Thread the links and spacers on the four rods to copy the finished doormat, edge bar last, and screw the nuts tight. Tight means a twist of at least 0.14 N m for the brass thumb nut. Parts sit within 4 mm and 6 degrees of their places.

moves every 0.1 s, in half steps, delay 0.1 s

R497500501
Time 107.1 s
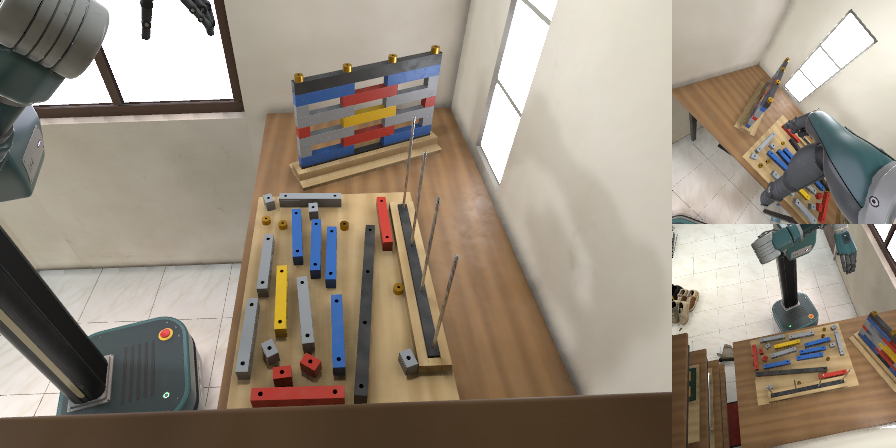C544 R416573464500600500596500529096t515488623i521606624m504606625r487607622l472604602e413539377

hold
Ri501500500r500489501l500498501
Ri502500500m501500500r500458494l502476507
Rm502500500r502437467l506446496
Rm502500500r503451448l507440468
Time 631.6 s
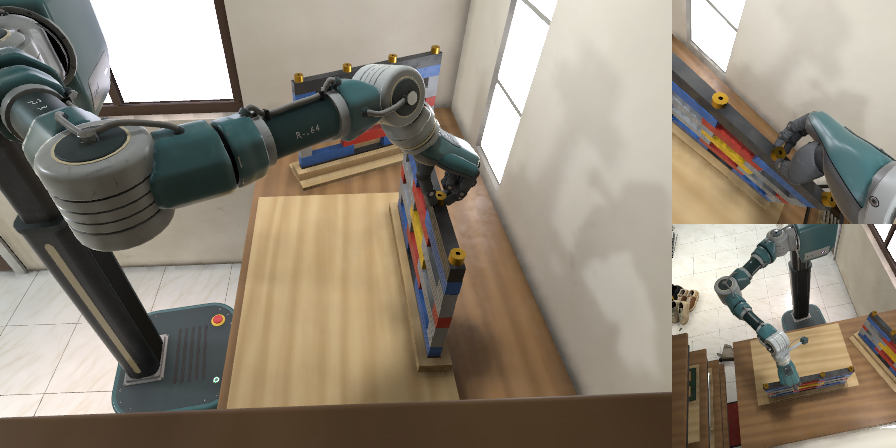C544 R533609383501600501598499518011t511535623i525562625m506559624r490543556l478542551e440560331

Ri496484494
Rm500491496
hold
Rt510522491i498486495m500493496
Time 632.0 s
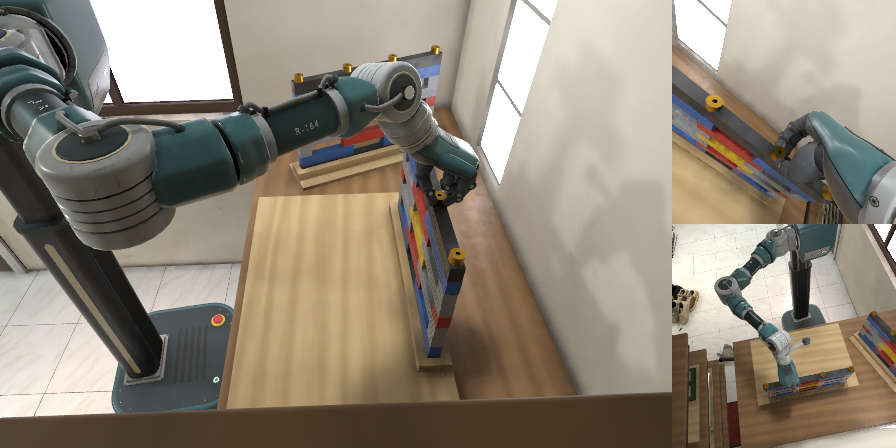C544 R533609382501600501599499514010t512535623i524563625m506558624r490543556l478542551e440560331

Rt504509498i499494499m500497499
Rt500499500i500501500m501500500
Rt500499500m500501500
Rt501499500i500502500m500502500
Rt501499500i500502500m500502500
Rt501495500i500505500m500506500r500499501l500500501
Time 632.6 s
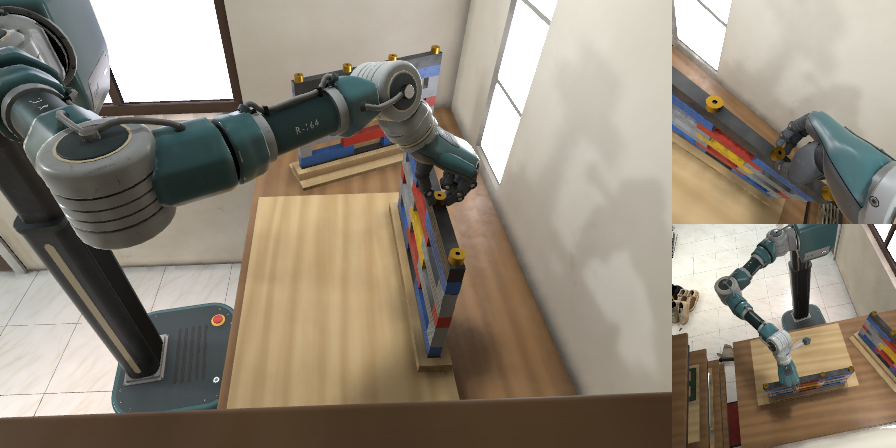C544 R533609383501600501599499514015t511532624i524565626m506560625r490543556l478542551e440560331

Rt503493500i500504500m500508500r500498503l500499504
Rt503494500i500501499m500507500r501497504l501497504
Rt502498501i500499500m500503501r500499506l501499504
R497498501r500499505l500500503
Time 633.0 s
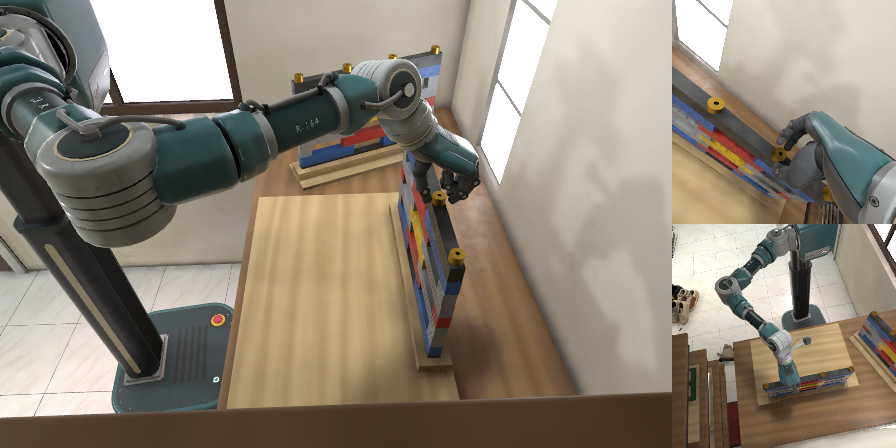C544 R533609383501600501599499514028t514525624i524568625m506568625r490540560l478539554e440560331

R496482503t501501500r500500504l500500503
R496462507500498500500t501500500
R496462523500488500500r500500502l501500502
R497480539500474500500
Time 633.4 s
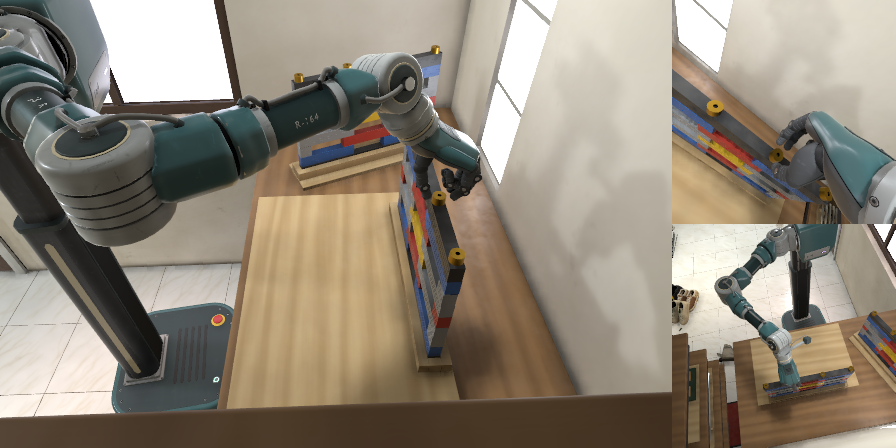C544 R533604384501600501599499515027t515526624i524568626m506568625r490540565l478539558e440559332

R495494554500464500500e517494519
R495498559500460500500l500499501e517500519
R496496562498460499500e518506521
R495500563500460500500e520508525
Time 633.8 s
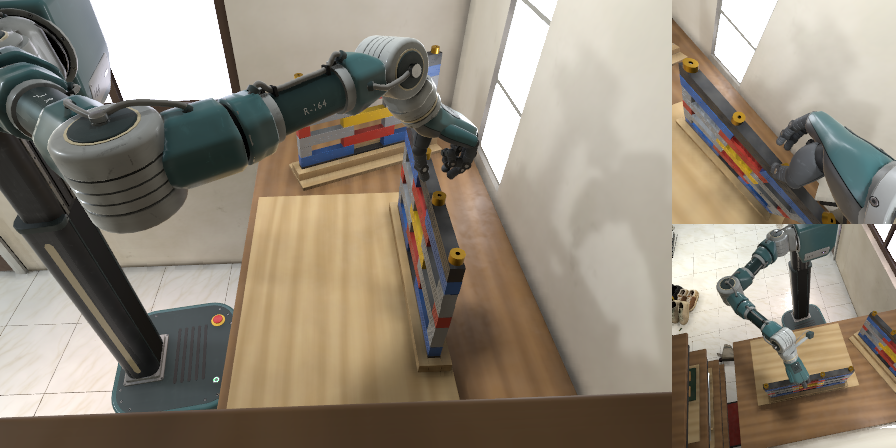C544 R533603394500600501592499539027t515526624i524568626m506568625r490540566l478539559e444558336

R495500563500460500500e523510529
R496496562500460500500e524508531
R494498561500460500500e526510535
R495500559500462500500e525508537
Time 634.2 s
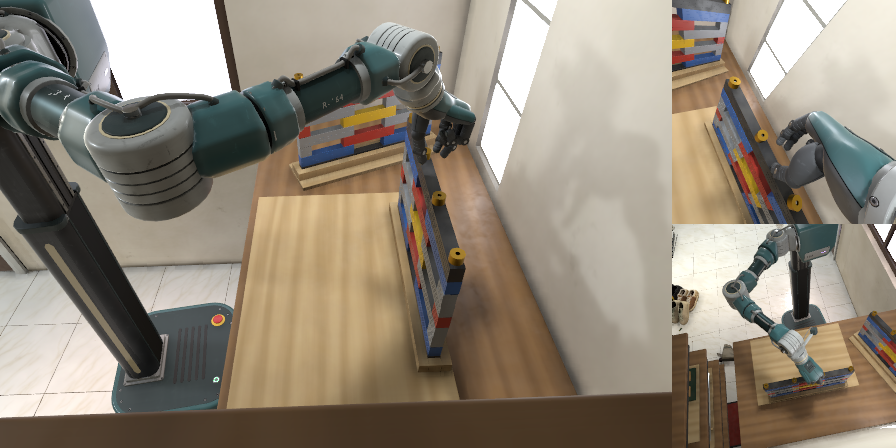C544 R533603407500600500577499564027t515526624i524568626m506568625r490540566l478539560e449560342

R495506545500472500500
R495512529501482498500
R495510513
hold
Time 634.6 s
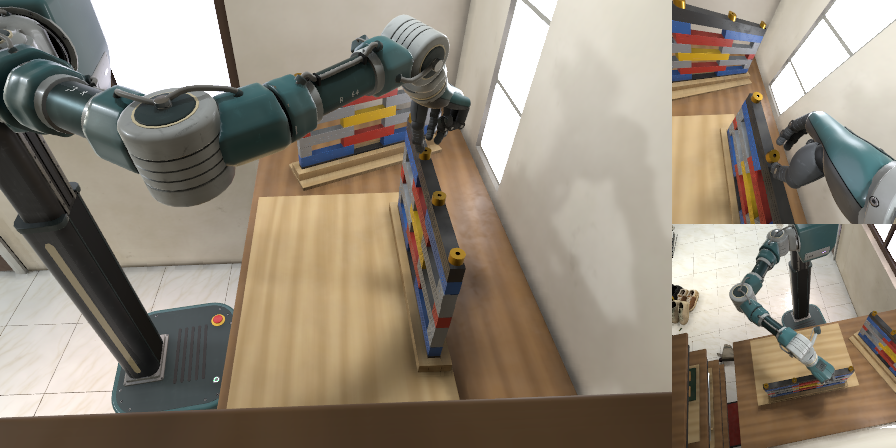C544 R532605415501600501564499577027t515526624i524568626m506568625r490540566l478539560e452561346

R497500501500500500500
hold
hold
R497504501t500501500m500499500
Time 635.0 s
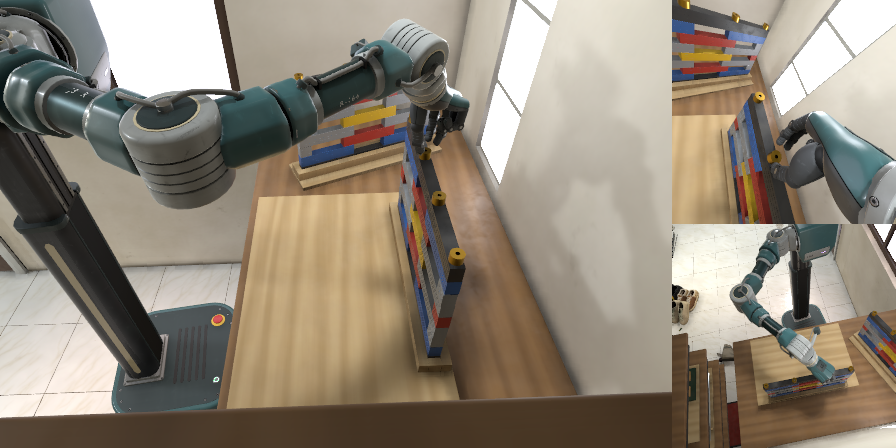C544 R532605415501600501564499577027t515526624i524568626m506568625r490540566l478539560e452561346

R496510498
R496514498
R496514500
R497512501
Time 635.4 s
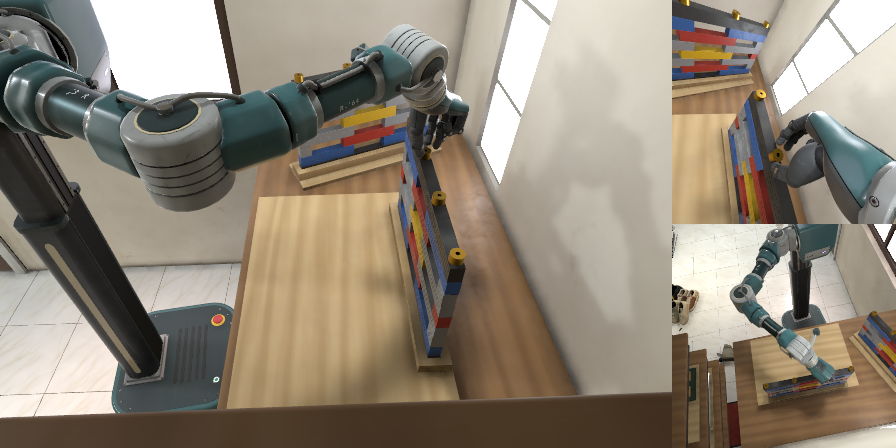C544 R532607414501600501564499577026t515527624i524568626m506567625r490540566l478539560e452563346

R497508501
hold
hold
Rt500503500i500496500m500497500
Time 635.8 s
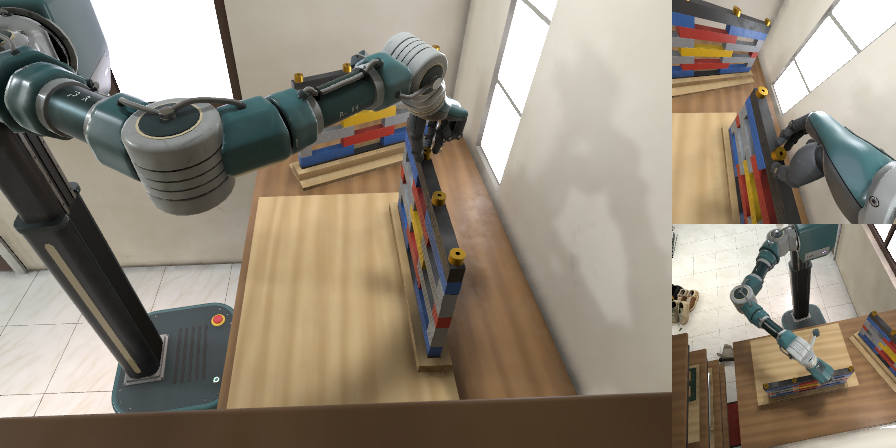C544 R532609414501600501564499577026t515527624i524568626m506567625r490540566l478539560e452563346

Rt500505500i500494500m500495500
Rt500505500i500494500m500495500
Rt500504500i500494500m500495500
Rt500499500i500499500m500495500
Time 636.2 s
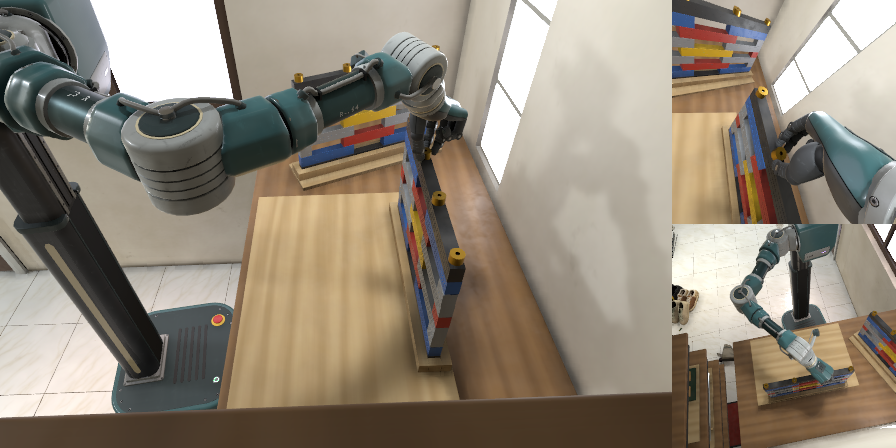C544 R532609414501600501564499577016t515530625i524562626m506561626r490540566l478539560e452563346

Rt500502499i500497499m500499499
Rt501514496i499492497m500495497r500500499l501501499
Rt502523492i498488496m500491495r500500497l501501497
Rt502523492i498488496
Rt502521492i497487496m499490496r500500497l501500497
Rr500500497
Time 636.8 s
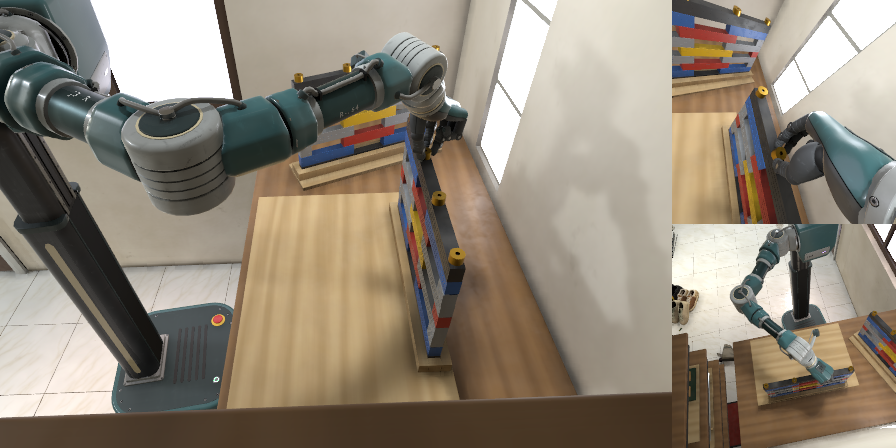C544 R532609414501600501564499577013t515533624i525561626m506560625r490540563l479540557e452563346

R496498503500508500500l500500498
R496498503500518500500r500500497l500500498
R497498501500524500500
R497498501498524499500r500501497l500501498
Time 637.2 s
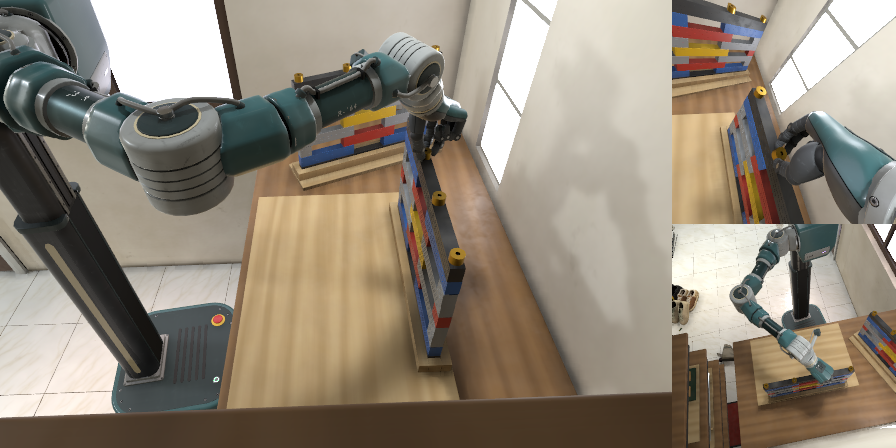C544 R532609414500600501570499571013t514533624i524561626m505560625r490540560l479540554e451563345

R497498501498524499500
R497498501500524500500
R497498501500526500500r500501498l500501498
R497498501500524500500
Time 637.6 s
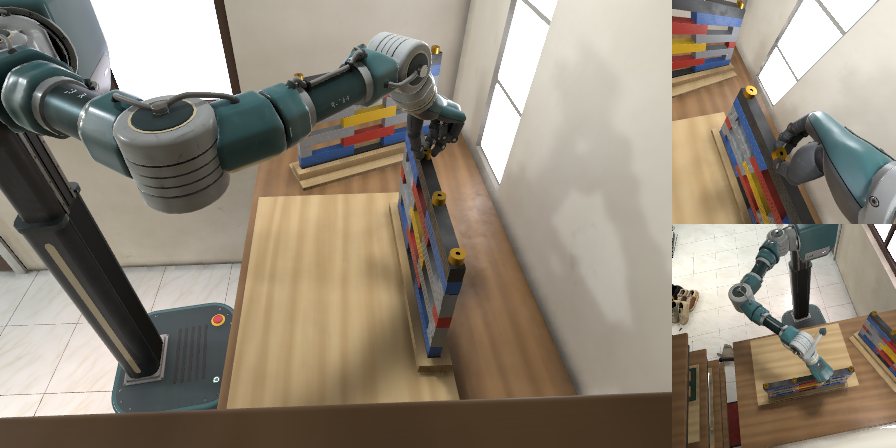C544 R532609414501600501581499558013t514533624i524561626m505560625r490541558l479541552e451561344

Re503490504
R497498501500506500500i498487495r499502499
Rt504522492i498486495
Rt504523491m500489495
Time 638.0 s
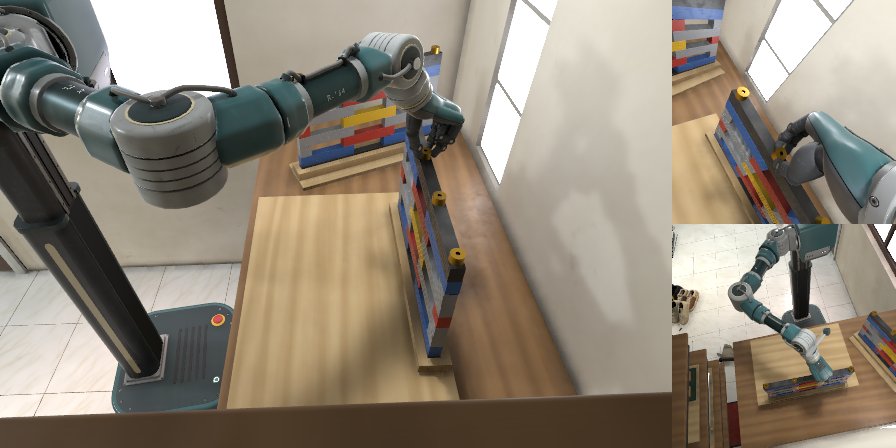C544 R532609414501600501586499551013t514533624i524561626m505560625r490543556l478541551e451560344

R497498501498502499500
R496498503498514499500i497486495
R496498503500526500500t504525490i496485494
R496498503500534500500t504522492i497487495m500491496
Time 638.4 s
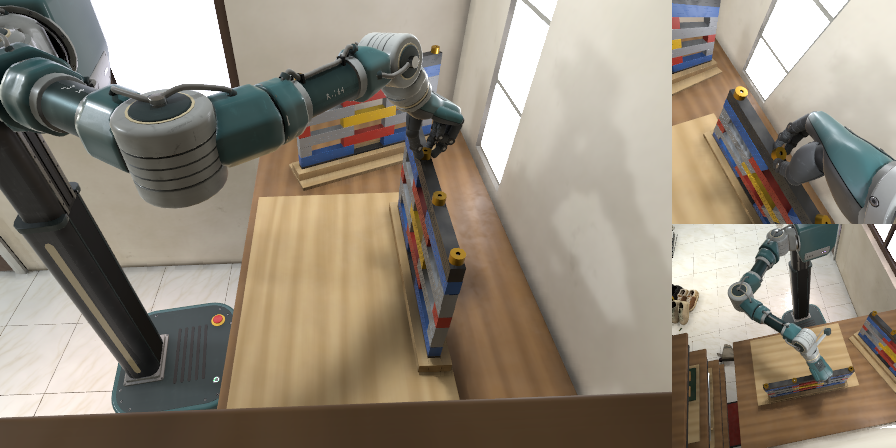C544 R532609414501600501589499545012t514533624i525561626m505560625r490543556l478541551e451559344

R496498503500536500500t504520493
R496498503500536500500
R496498503500534500500t505521493
R497498501500522500500
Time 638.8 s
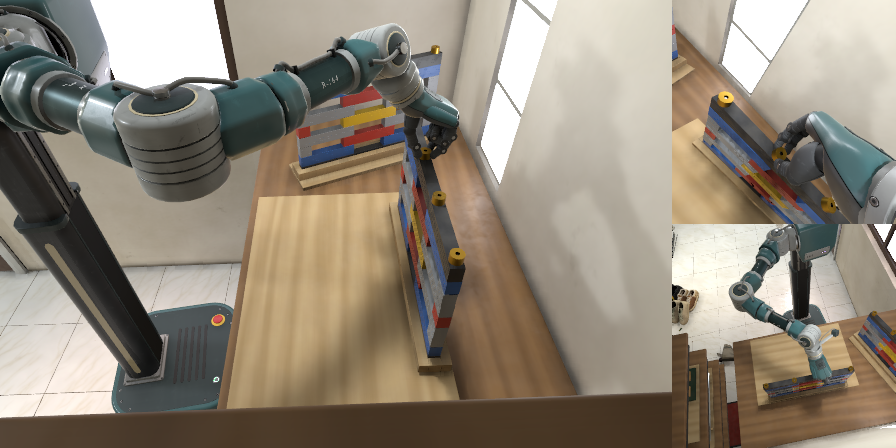C544 R532609414501600501598499521012t513533624i525560625m505560625r490543556l478541551e452558346

Rt507522492
Rt508525490i496486495m500489495
Rt508528488i496484494m500487494
R497498501498502499500t508529487m500487493
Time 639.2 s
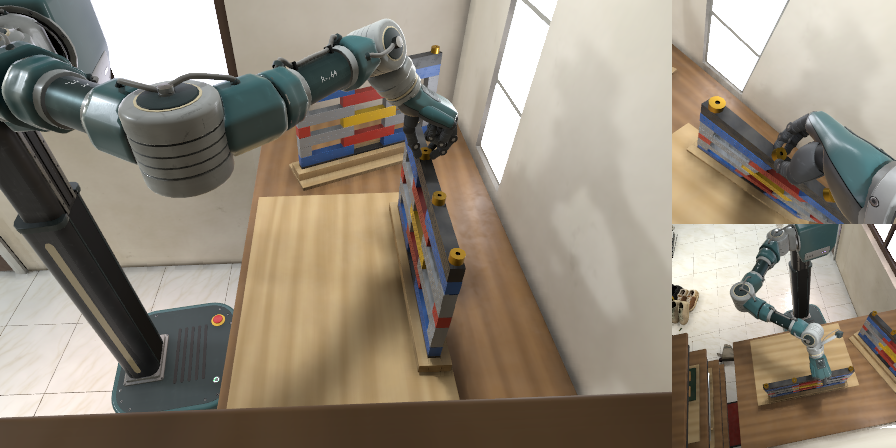C544 R532609414501600501599499515012t513533624i525560626m506560625r490543556l478541551e452558347

R496498503499508502500i496483493e502490505
R496498503499516502500
R496498503500522500500
R496498503500522500500
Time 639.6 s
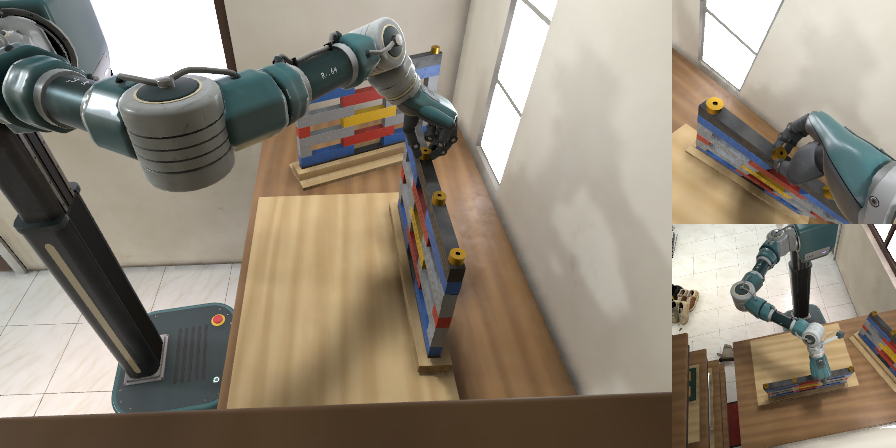C544 R532609414500600501600500508012t513534624i525560626m506560625r490543556l478541551e453557348

R496498500500522500500
R497498501500522500500t510528488m499485493
R497498501500522500500
R497498501500520500500
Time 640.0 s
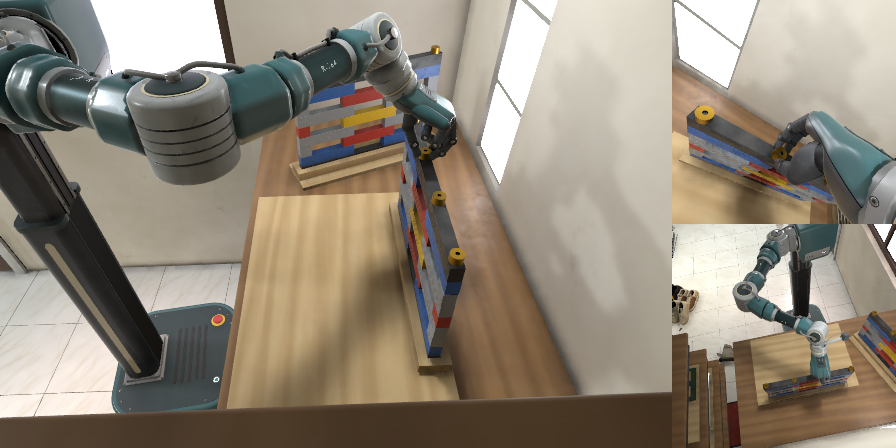C544 R532609414501600501600499492011t512534624i525560626m505560625r490543556l478541551e454557350

R496498500498514499500
Rt511529487i496482492m501487493
hold
hold
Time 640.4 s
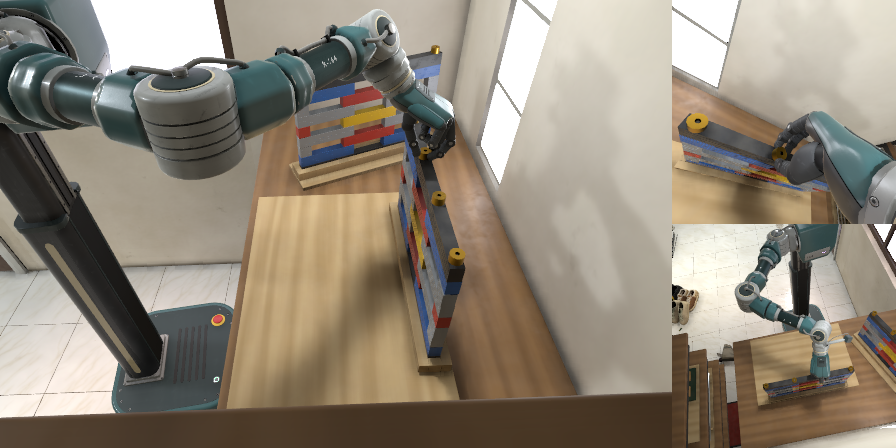C544 R532609414501600500599499485011t513534624i526560625m506560625r490543556l478541551e455557351

R498496504500508500500
R498496504500516500500
R496496503500520500500
R496496503500518500500t512529487i494481492
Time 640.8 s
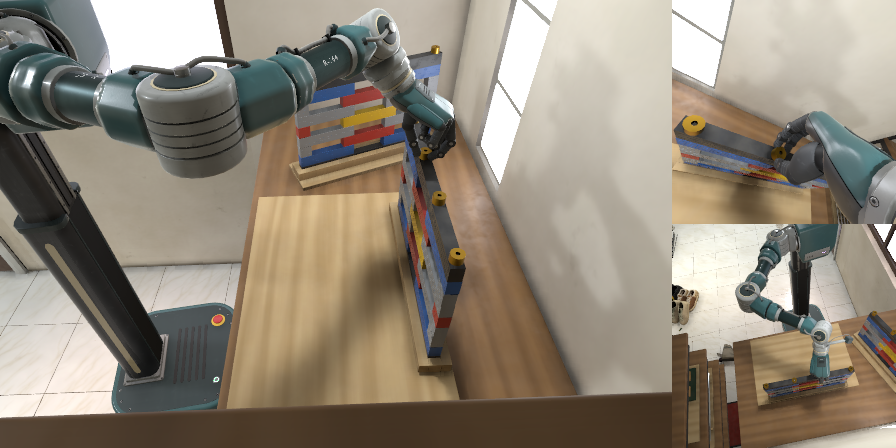C544 R532609414501600500598499478011t513534624i526560625m507560625r490543556l478541551e456556353

R497496501500512500500
hold
hold
Rt514529487
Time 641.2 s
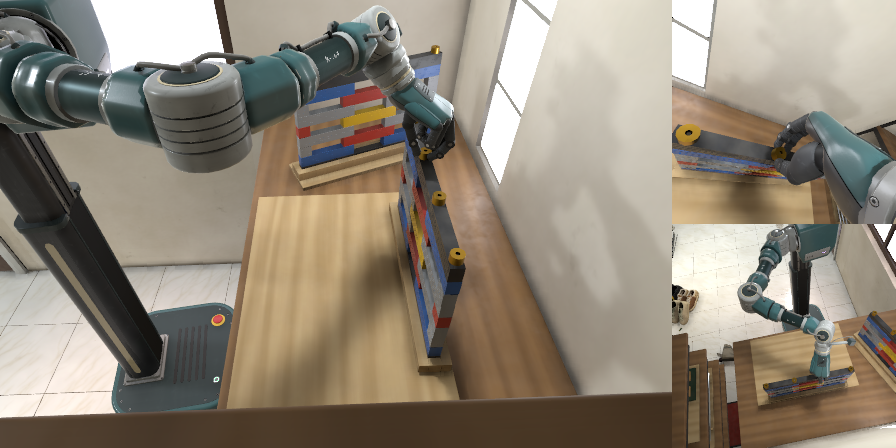C544 R532609414501600500596499472011t513534624i526560625m507560625r490543556l478541551e456556354

hold
hold
hold
hold
R497494501500512500500
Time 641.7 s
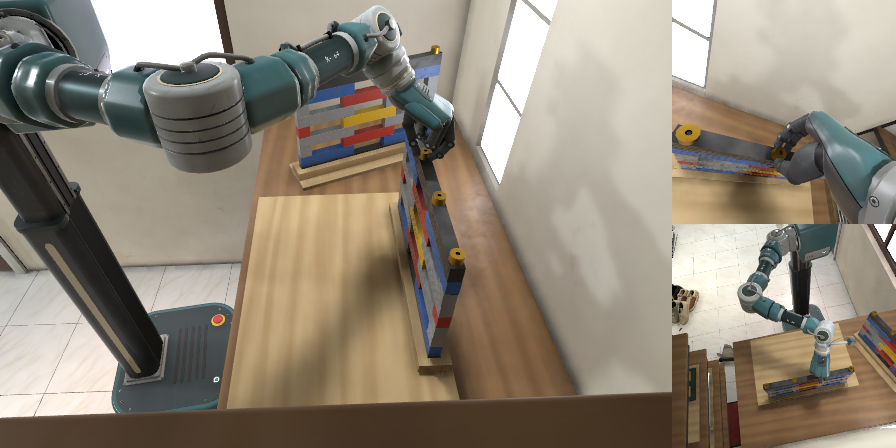C544 R532609414501600500596499472011t513534624i526560625m507560625r490543556l478541551e456556354

R497494501500520500500
R497496501500516500500t514529486i494480491
hold
hold
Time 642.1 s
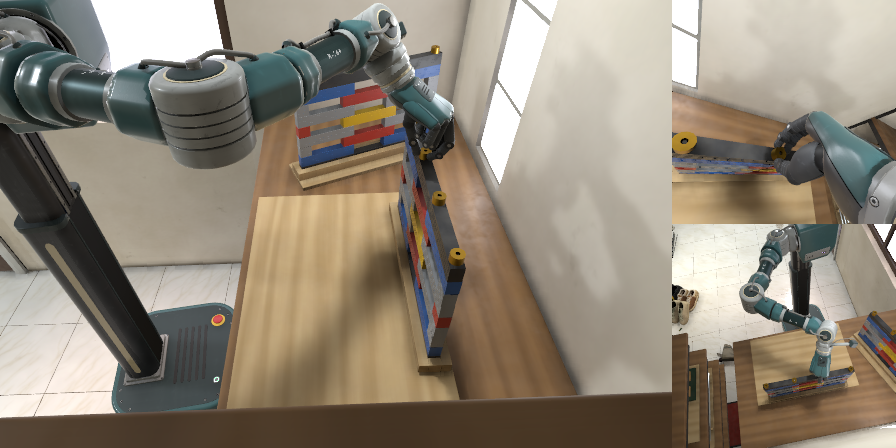C544 R532609414501600500593499463012t514533624i523562626m507559624r490543556l478541551e457556356

Rt513530486i498480492m499490495
R497496505
hold
Ri496477491m499495498
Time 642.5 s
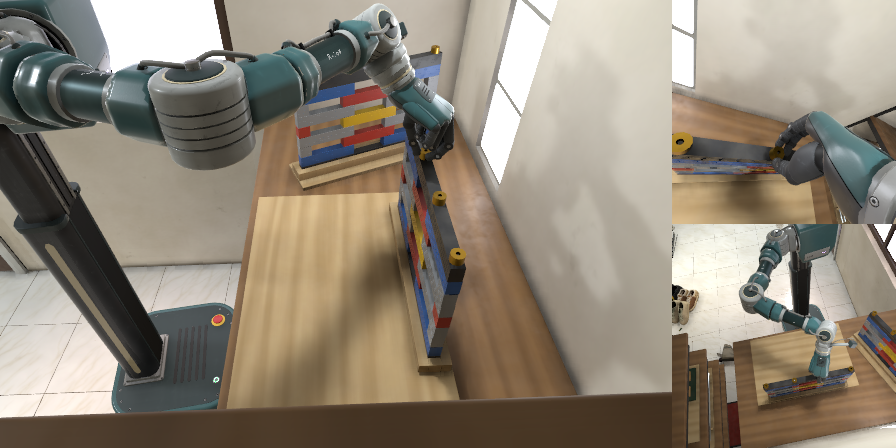C544 R532609413501600500593499463010t517534624i525563626m507554622r490543556l478541551e457556356

Rt509524491i496481493m499497499
R496492507t503509498i498493498m500499500
R496490507t500499500i499500500m501501500
R497484505t500499500i500501500m501502500
R497480505t501501499i500498499m500499499
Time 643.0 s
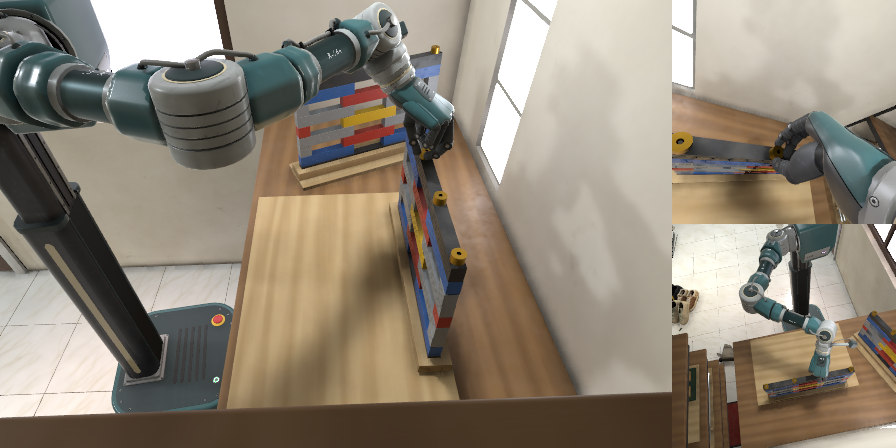C544 R532609413501600500593499463012t516533624i525565627m506555623r490543556l478541551e457556356

R496478507t501501499i500498499m500499499e499484502
R497480505t500497500i500502500m500503500e499484502
Rt499492501i499506500m500511502r500499502l500499501e501492503
Ri499505500m500511503r500498506l501498505
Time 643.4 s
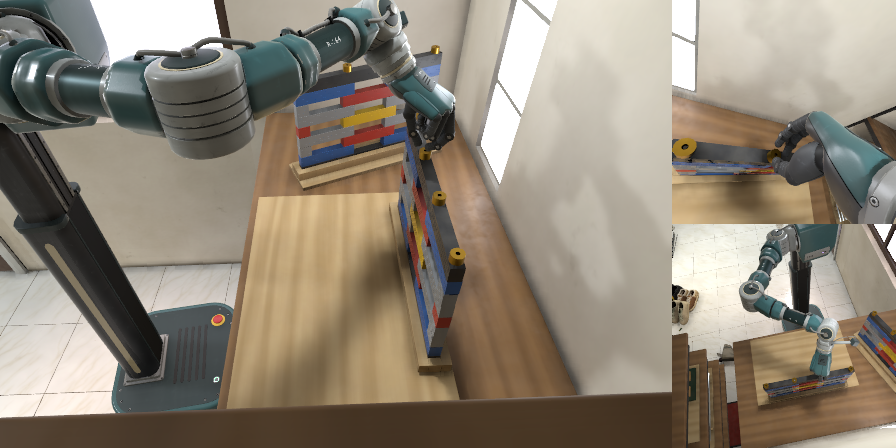C544 R532604414501600500593499463014t517532624i525565626m507557622r490543556l478541551e457553356

R497498501m500508502r500499504l500499504
Rt499499500r500498506l501499506
Ri500499499r500499505
Rt499500500r500499505l501499504
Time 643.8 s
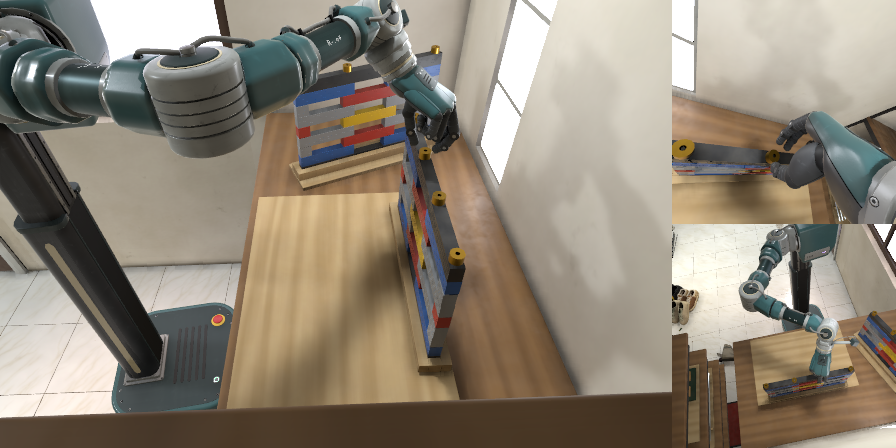C544 R532604414501600500593500463027t516526624i524569626m507567625r490540563l478539557e457553356

Rr500500502l500500502
Rr500500501
R496500503m500501500
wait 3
R499502502500474500500t500502500i500501501
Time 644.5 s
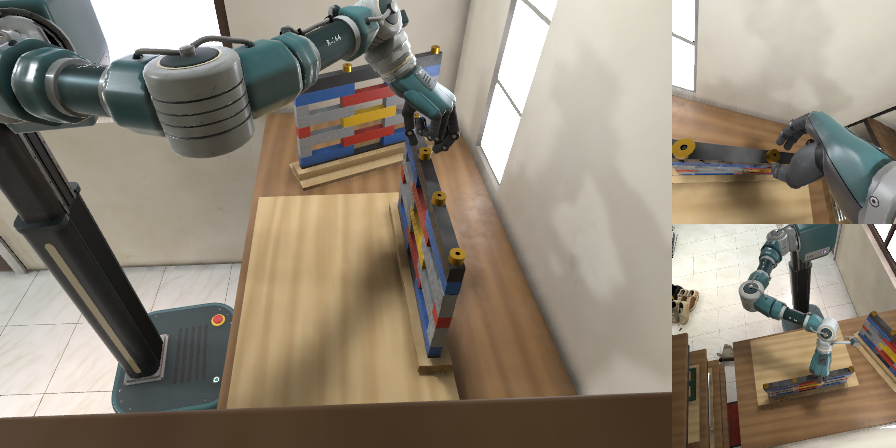C544 R532604414501600500593499463027t515526624i524567625m507568625r490540566l478539560e457553356

R499504502502446501500t501506499i499499500m500498499r500500499l501500499
R498504499502434501500t500500501i500499500m500499500r500500501l501500500
R498502499500432500500t500498500r500500501
R496502503500432500500
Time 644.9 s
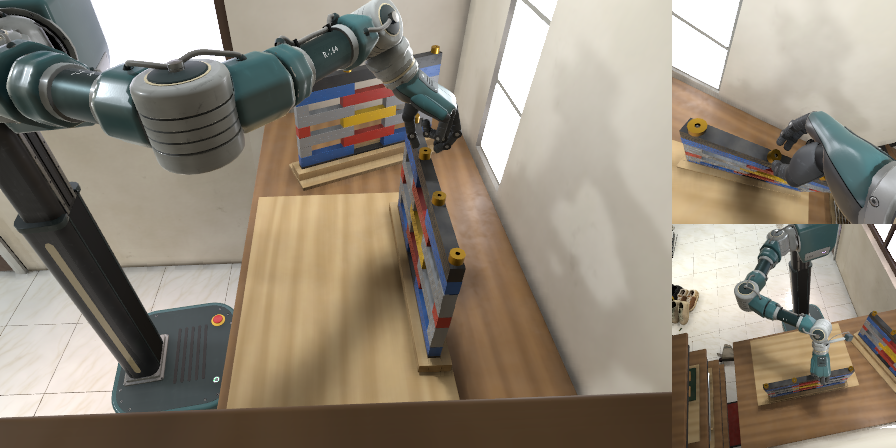C544 R532605414500600501600500498024t515528625i524567625m507567625r490540566l479539559e453556349

R499502502500434500500
R499502502500434500500e489510483
R500504500501438498500
R500508500501460498500
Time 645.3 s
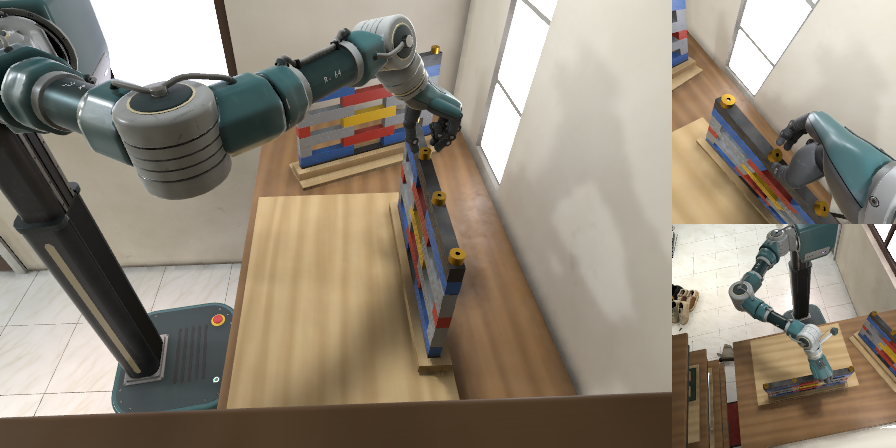C544 R532606414499600500590500544026t515526624i524567625m507567625r490540567l479539560e451558345

R497514501
R495512504500496500500
R496508503
hold
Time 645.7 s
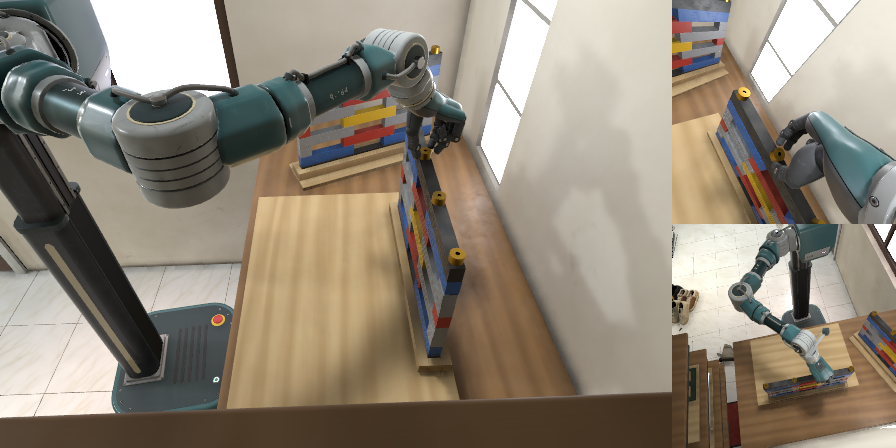C544 R532608414500600501584500555026t515526624i524567625m507567625r490540567l479539560e451560345

hold
Rt500502500i500498500m500498500
Rt500504500i500496500m500496500
Rt500504500i500496500m500495500
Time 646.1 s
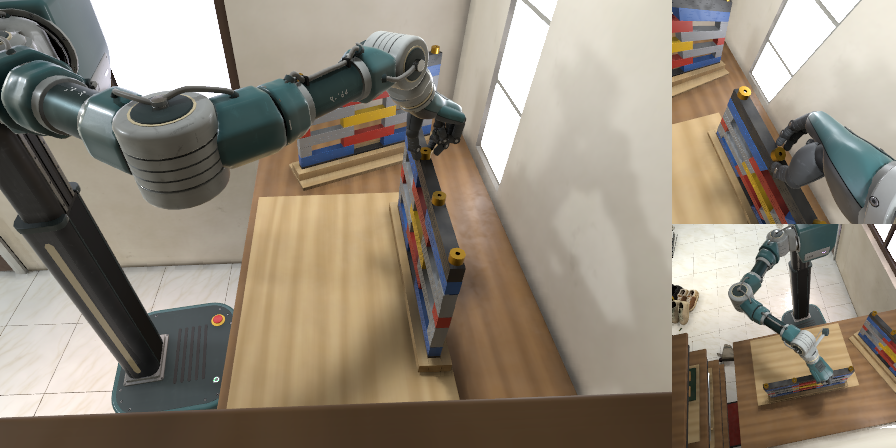C544 R533609414500600501584500555022t515528624i524565625m507565625r490540567l479539560e451560345

Rt500504500i500496500m500495500
Rt500504500i500496500m500495500
Rt500499500i499500500m500495500
Rt500505499i499498499m500498499r500500499
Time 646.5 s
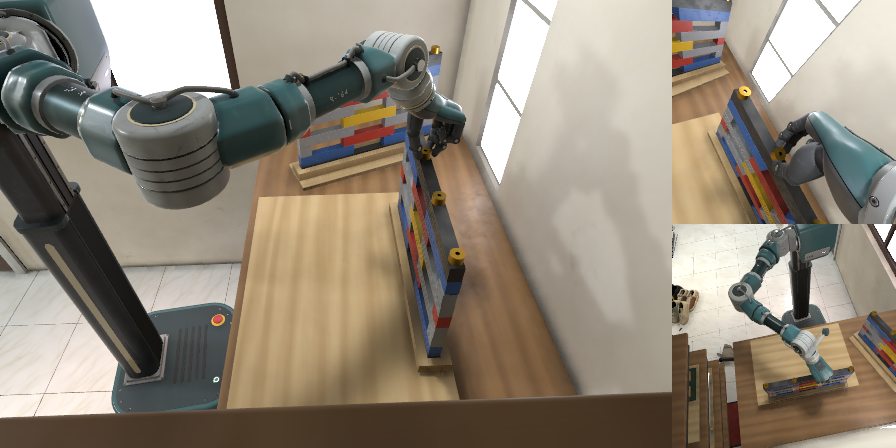C544 R533609414500600501584500555017t515529625i524563625m507560626r490540566l479539560e451560345

Rt501517495i498492498m499494497r500500497l500500498
Rt502523492i499489496m499491495l500500497
Rr500500497
Rt502521492i498488496m500490495r500500497l501500497
Rt502521492r500500497
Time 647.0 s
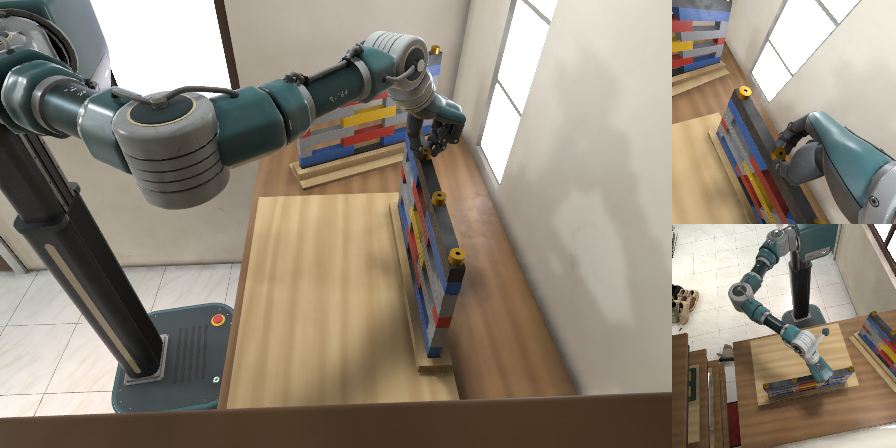C544 R532609414500600501584500555013t515532624i524561625m506560625r490540563l479539557e451560345

R496498503500502500500t502522492r500500497l501501498
R496498503500510500500t502523492m499489496r500500497l500500498
R496498503500518500500i498487496l500500498
R496498503500522500500t502523491m499489495r500501497l500500498
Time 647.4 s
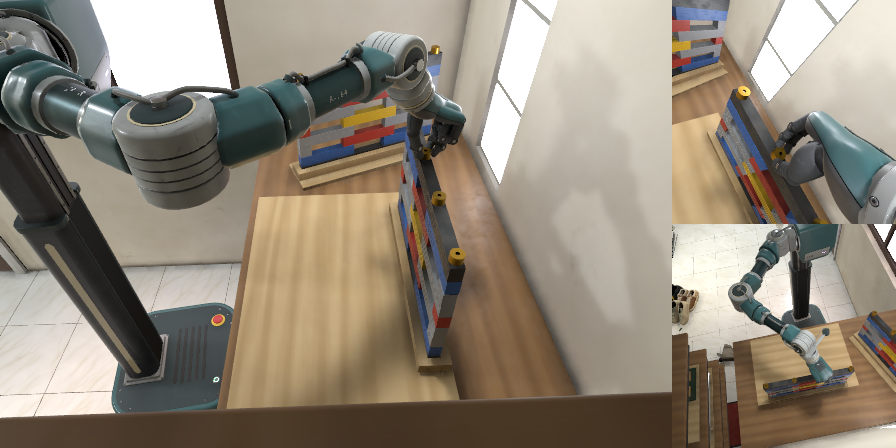C544 R532609414500600501586500551013t515532624i524561625m507560625r490540559l479540554e451560345

R496498503500524500500i498488496l500501498
R497498501500526500500
R497498501500526500500
R497498501498524499500t506520493i498490496m499489495r500501499l500501499
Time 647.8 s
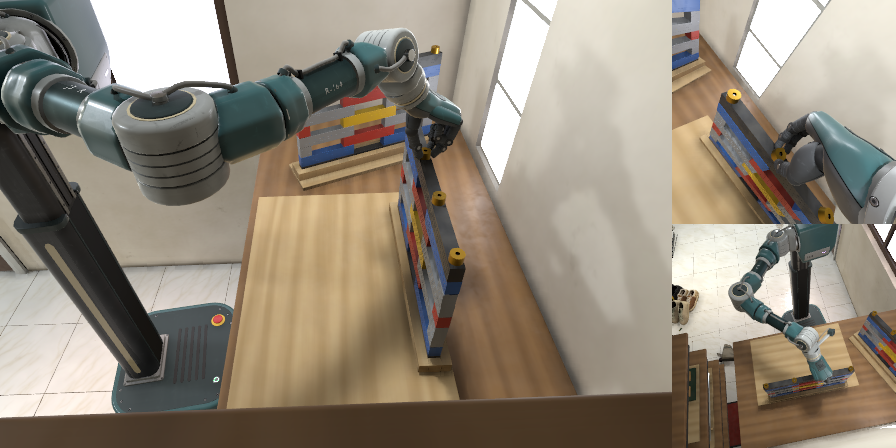C544 R532609414500600501594500535013t512533624i524561625m506560625r490541557l479540552e451559345

R496498503498522499500t507523491i497488495m499488494
R497498501500514500500t508526489i497487495m499486493r500502499
R497498501500506500500t509529488i497486495m499485493l500501500
hold
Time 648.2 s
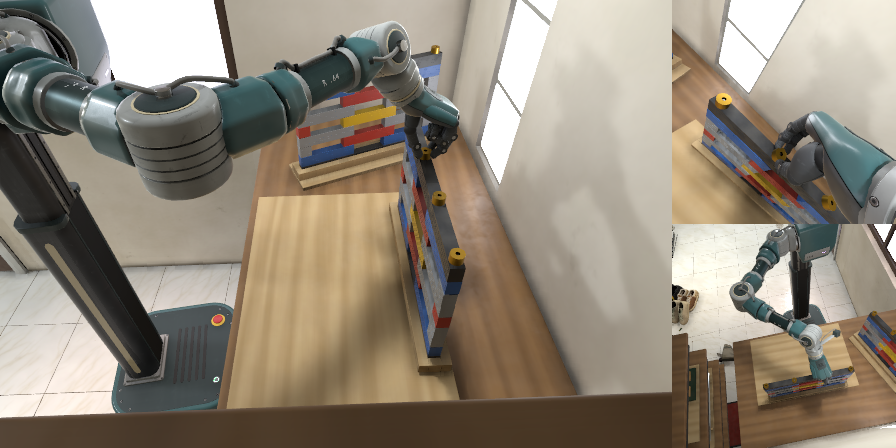C544 R532609414500600501597500524012t511533623i524560625m505560625r490542556l478541551e452559346

Rt510528488i497485494r499501500
R497498501500502500500
R497498501500508500500e505492507
R496498503498516499500
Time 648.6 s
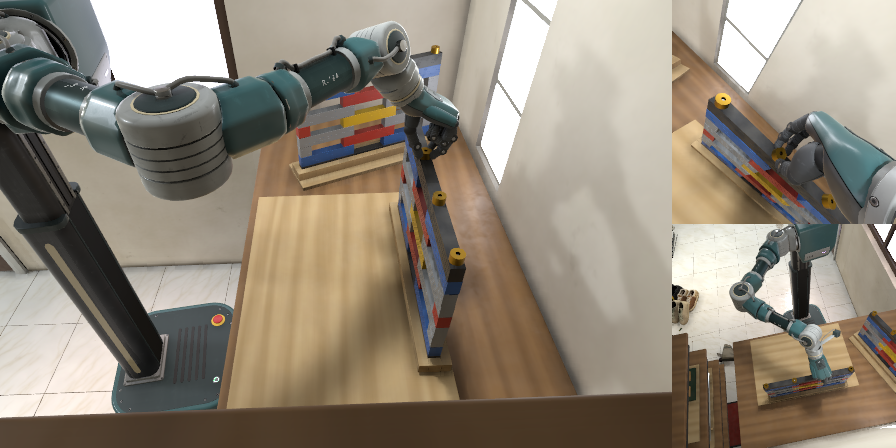C544 R532609414500600501597500523010t511534623i525560625m504558625r490543556l478542551e452558346

R496498503498520499500
R497498501498520499500t511528488i496484494m501487493
R499498502500512500500
R497498501500506500500
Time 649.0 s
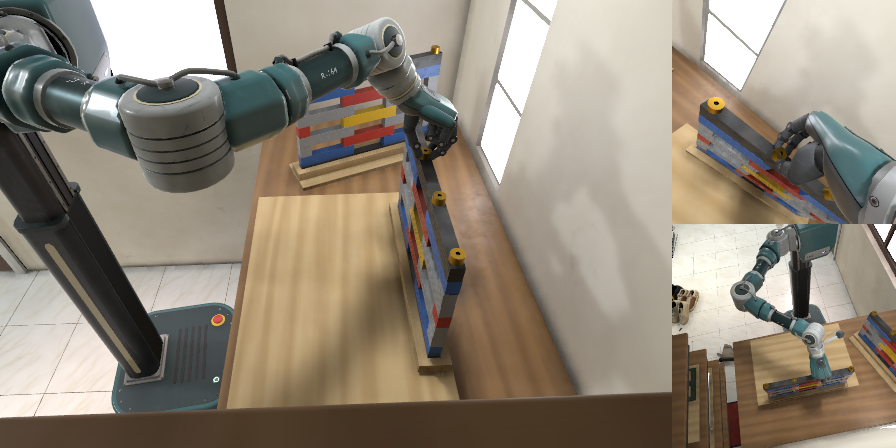C544 R532609414501600501599499510010t510534623i526560625m505559625r490543556l478542551e453557348

Rt513528488
hold
Rt511522492i496488495m500490495
Rt504508498i498496498m500496498
Rt500499500i500501500m500501500
Rt500499500m500501500
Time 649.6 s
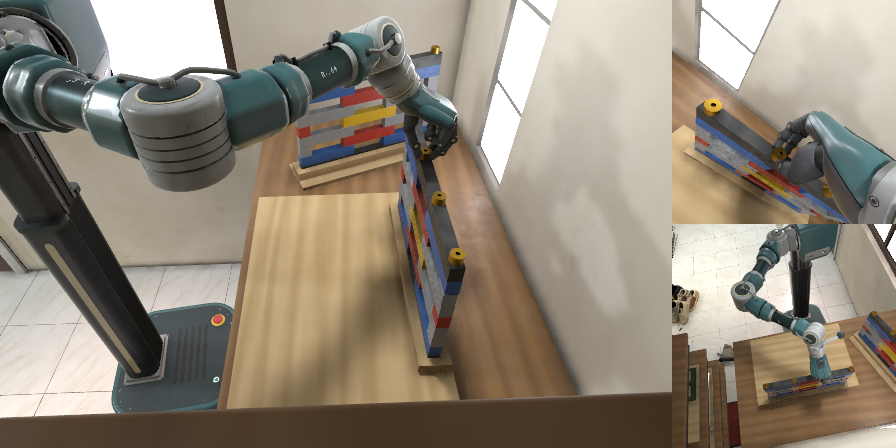C544 R532609414501600501600499509013t510533624i526561625m505560625r490543556l478542551e453557348

Rt500499500i500501500m500502500
Rt500498500i500502500m500502500
Rt501495500i500505500m500505500r500499501l500499501
Rt503494500i499506500m500506500r500500503l500500503
Rt504496500i498504500m501505500r500499504l500499504
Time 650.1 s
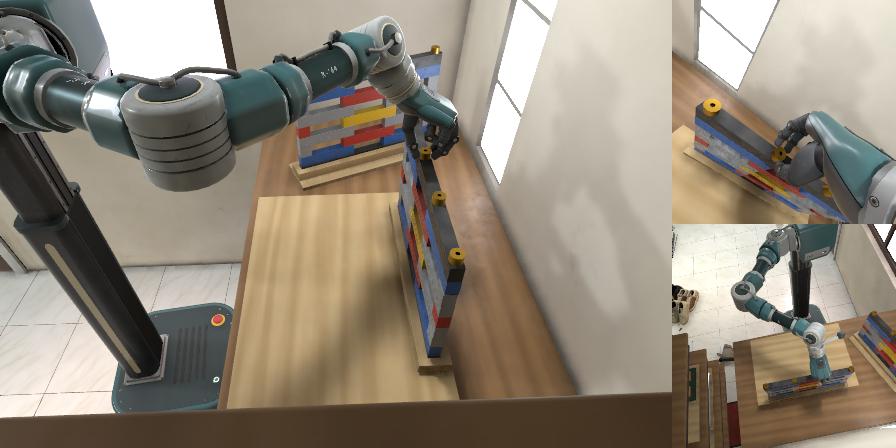C544 R532609414501600501600499509024t511527624i526567625m505565625r490543557l478542552e453557348

Rr500499503l501498506
R498494504i499500500r500497504l501498504
R498478504t501500501r500498504
R496462507500498500500r500498503l500500502
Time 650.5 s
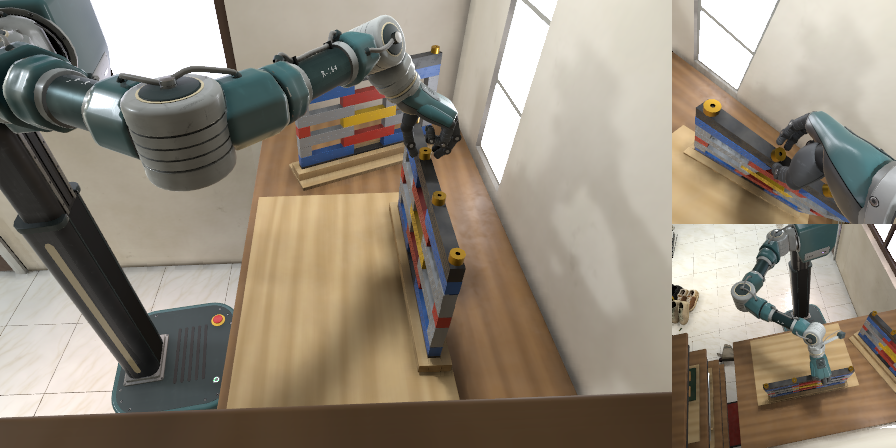C544 R532607414501600501600499509027t514526624i524568625m506568625r490540563l478540558e453557348

R497466519500486500500r500500502
R495482534500474500500r500500502
R495494545500466500500l501499501
R497498551500462500500r500501501
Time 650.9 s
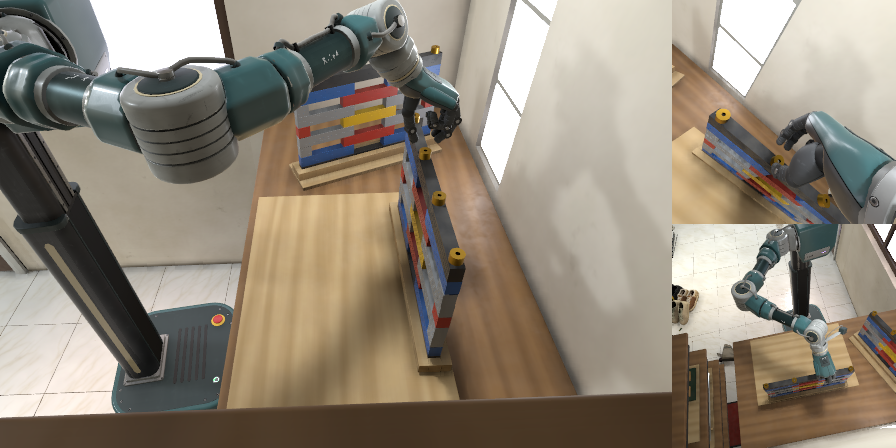C544 R532603420500600501597499524027t514526625i524568625m506568625r490540565l478539559e454556350

R496500553500462500500
R494498552500462500500e511502522
R494498552500460500500
R497498551501460498500
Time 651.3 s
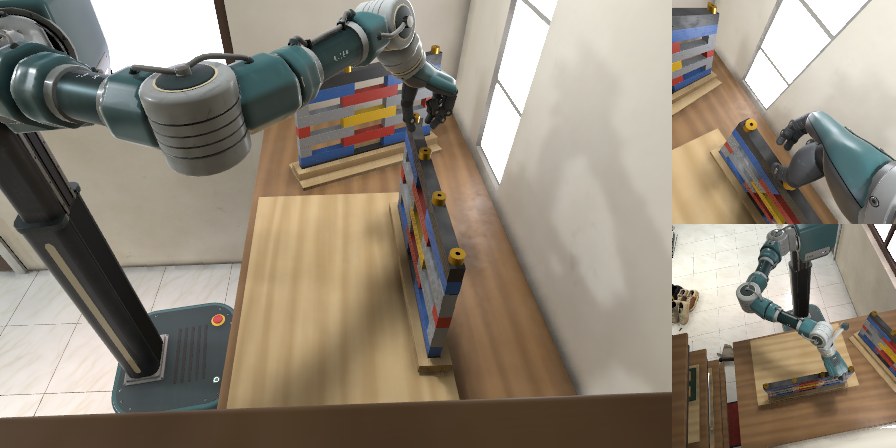C544 R532603430500600500587500550027t514526625i524568625m506568625r490540566l479539560e456556355

R496500553501462498500
R494498552500462500500
R494498552500462500500
R495500547500464500500
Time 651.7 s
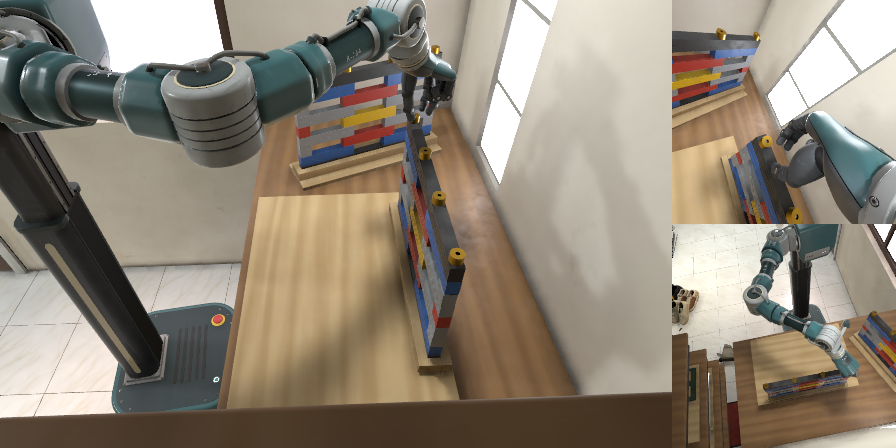C544 R531603441500600501570499572027t514526625i524568625m506568625r490540566l479539560e460559362

R495506534500474500500
R495512522500484500500
R496510511501492498500
hold
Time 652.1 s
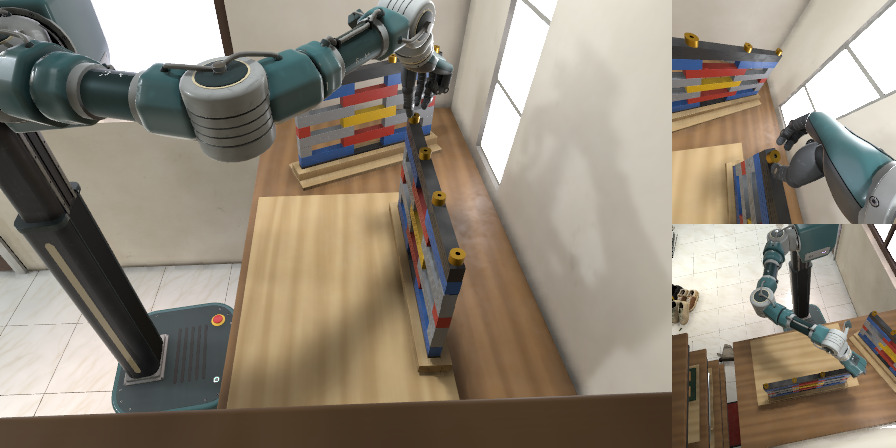C544 R531605446500600501559499581027t514526625i524568625m506568625r490540566l479539560e461562366

R497500501500500500500
hold
hold
R497506501i500499500
